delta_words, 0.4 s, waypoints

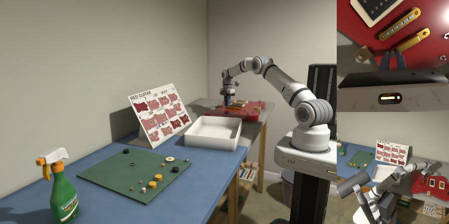R 415 423 1661, 0 100 0, 50 0 -87, 16. Base. Camera 501, -1 26 96, 100 5 0

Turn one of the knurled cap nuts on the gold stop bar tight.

R left 1 away 1 cw 54 close 4 B500500500
